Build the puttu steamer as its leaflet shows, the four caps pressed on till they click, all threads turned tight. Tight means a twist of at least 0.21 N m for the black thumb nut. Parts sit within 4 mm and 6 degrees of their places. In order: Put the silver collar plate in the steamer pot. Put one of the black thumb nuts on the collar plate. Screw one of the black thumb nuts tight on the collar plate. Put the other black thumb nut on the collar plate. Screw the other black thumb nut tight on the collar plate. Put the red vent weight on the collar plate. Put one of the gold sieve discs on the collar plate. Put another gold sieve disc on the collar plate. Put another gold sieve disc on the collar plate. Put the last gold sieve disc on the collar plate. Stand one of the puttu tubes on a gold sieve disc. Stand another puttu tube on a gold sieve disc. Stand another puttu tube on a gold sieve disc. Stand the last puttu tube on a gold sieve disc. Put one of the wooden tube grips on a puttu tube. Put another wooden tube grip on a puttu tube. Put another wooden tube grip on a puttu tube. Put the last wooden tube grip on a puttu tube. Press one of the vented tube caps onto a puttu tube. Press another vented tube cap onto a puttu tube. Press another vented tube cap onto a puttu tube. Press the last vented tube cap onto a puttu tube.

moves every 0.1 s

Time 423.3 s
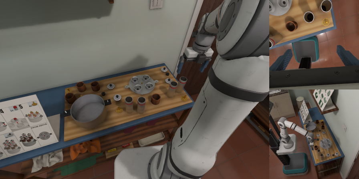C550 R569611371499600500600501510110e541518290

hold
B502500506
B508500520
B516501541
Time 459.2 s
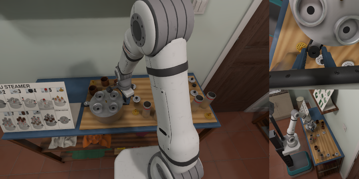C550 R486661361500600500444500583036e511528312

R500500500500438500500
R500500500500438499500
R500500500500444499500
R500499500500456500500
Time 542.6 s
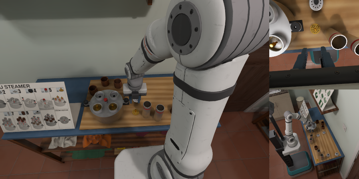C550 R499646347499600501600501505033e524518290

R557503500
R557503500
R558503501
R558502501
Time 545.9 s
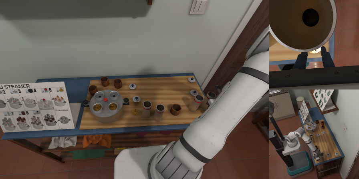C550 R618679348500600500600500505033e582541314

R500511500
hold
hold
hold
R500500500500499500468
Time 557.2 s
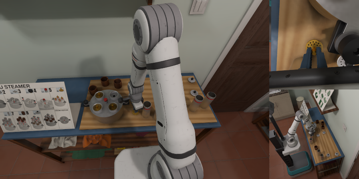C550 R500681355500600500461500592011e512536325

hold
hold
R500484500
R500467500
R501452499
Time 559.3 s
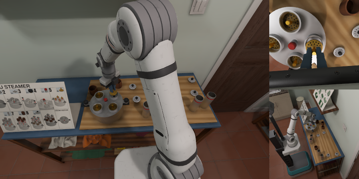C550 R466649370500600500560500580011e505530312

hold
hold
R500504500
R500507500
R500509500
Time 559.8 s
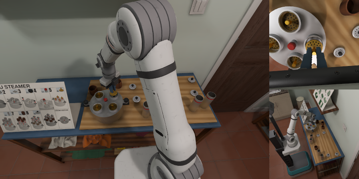C550 R466650370500600500560500580011e504530313

R500508500
R500509500
R500510500
R500511500
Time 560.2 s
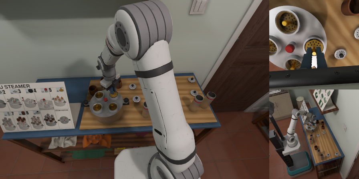C550 R466654370500600500560500580011e503532314

R500510500
R500509500
R500507500
hold
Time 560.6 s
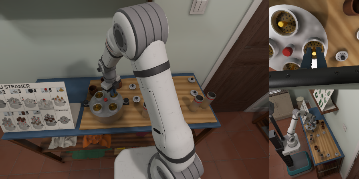C550 R466657370500600500560500580011e502533316

hold
R500502500500500500514
hold
hold
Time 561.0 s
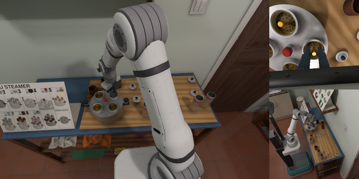C550 R466658370500600500560500580022e502533316

hold
hold
hold
R502485499500501500500
R506470497500503500500
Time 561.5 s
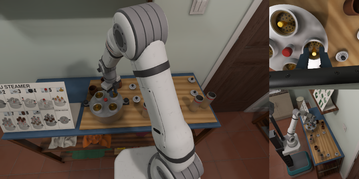C550 R466657370500600500560500580025e502533315

R520464492500507500500
R534470486500511500540
R544480482500514500540
R549488480500515500540
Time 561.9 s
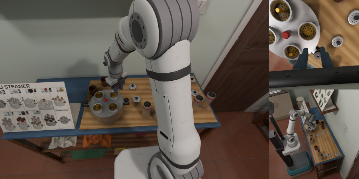C550 R478644366500600500571500571033e512525305

R550495479499515499535
R551499479499515499500
R551500479500515500500
R551501479500514500500
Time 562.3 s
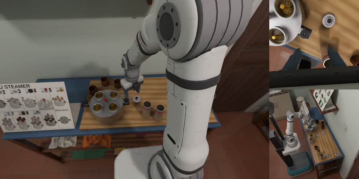C550 R498643357500600500584500554068e522520296

R548503480500513500500
R544507482500511499500
R531511487500508499500
R518513493500504499500
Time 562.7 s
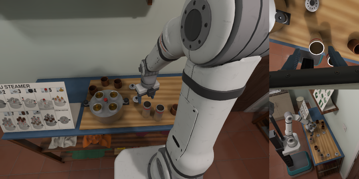C550 R515646350499600500591500541068e528518291

R507510497
hold
R500500500500500500500
hold
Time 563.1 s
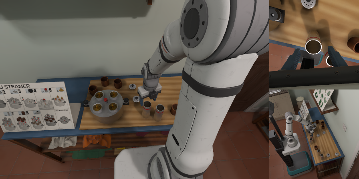C550 R517648349500600500592500539068e528518292

hold
R500506499
R499513498
R499520499
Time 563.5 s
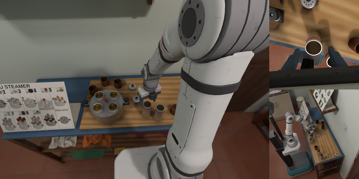C550 R517651349500600500592500539068e528519294

R499524500
R500524500
R500522500
R500518500
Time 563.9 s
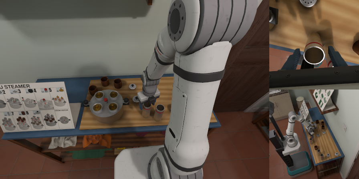C550 R517660349500600500592500539068e526522303

R500515499
R500508500
hold
hold
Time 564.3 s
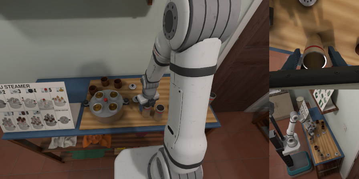C550 R517664349500600500592500539068e525523307

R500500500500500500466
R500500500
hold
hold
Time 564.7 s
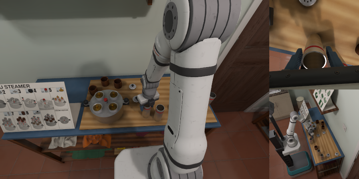C550 R517664349500600500592500539053e525523307

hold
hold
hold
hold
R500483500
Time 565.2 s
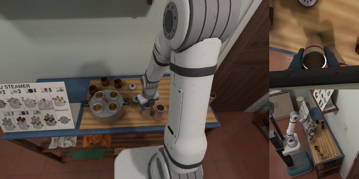C550 R517664349500600500592500539047e525523307

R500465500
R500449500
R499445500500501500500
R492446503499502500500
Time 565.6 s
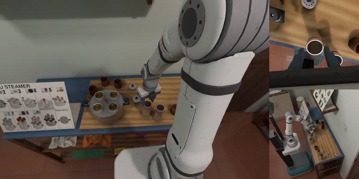C550 R517647349500600501592500539048e529518291

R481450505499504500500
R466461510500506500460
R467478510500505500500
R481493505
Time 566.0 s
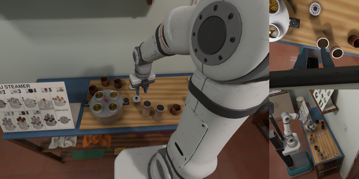C550 R506631352500600500594500533027e529516282

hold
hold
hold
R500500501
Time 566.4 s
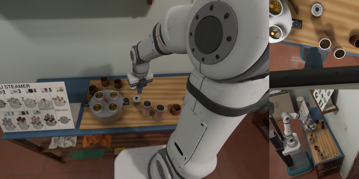C550 R505631352500600500594500533000e528516283

R505505499500499500540
R514515496500498500540
R522526494500497500540
R526534494500496500540
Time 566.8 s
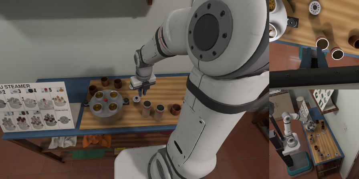C550 R510636351500600500594500535018e529516285

R523535495500496500540
R515529497500497500540
R507519498500498500533
R502509499
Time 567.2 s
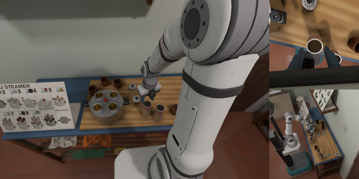C550 R516648350499600500592501539054e528518292

hold
hold
hold
R500506500
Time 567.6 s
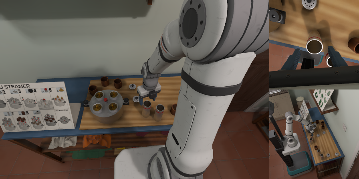C550 R517649350500600500592500539069e528518293

R501512500500500499500
R501520501
R500523501
R500524500
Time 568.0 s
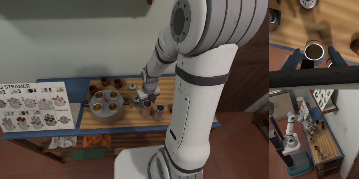C550 R517657350501600500592500539069e527520299

R500522500
R500518500
R500514500
R500508499
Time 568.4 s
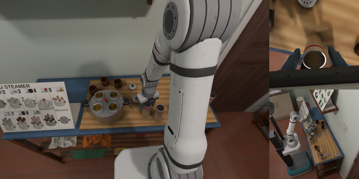C550 R517664350501600500592500539069e525523307

R500503499
hold
R500500500500500500466
hold
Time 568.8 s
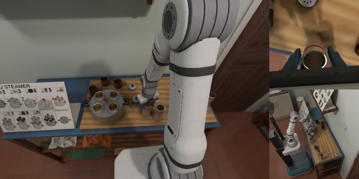C550 R517664350501600500592500539065e525524308

hold
hold
hold
hold
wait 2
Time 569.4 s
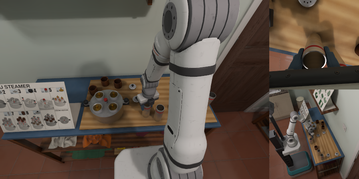C550 R517664350501600500592500539047e525524308

R500483500
R500465500
R500449500
R499444500500501500500
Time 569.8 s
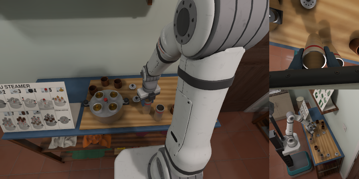C550 R517653350500600500592500539047e527519297

R491444504500502500500
R481449505500504500500
R466461509500506500500
R455474513500507500500
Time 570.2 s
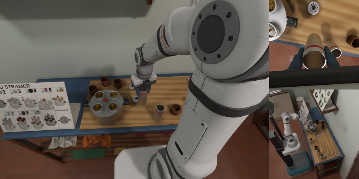C550 R507631353501600500594499533047e529516283

R447485515500507500500
R444492515500507500500
R443496515500508501500
R443498515500508501500
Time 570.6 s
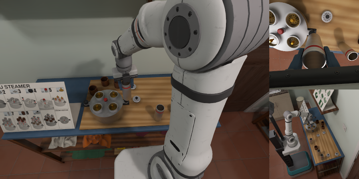C550 R485628358501600500597499523047e522518289

R444499515500508501500
R444499515500508500500
R443500515500508501500
R443500515500507501500
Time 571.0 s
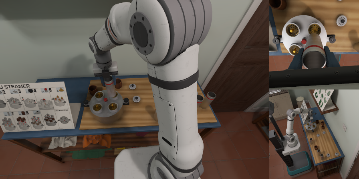C550 R462627364501600499599499512047e511522299

R446502515501506501500
R450504514501506500500
R463510510
R478513506500502501500
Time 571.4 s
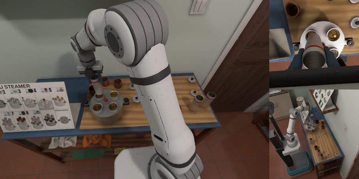C550 R445630369501600500600499506047e500529307

R492510502500501501500
hold
hold
hold
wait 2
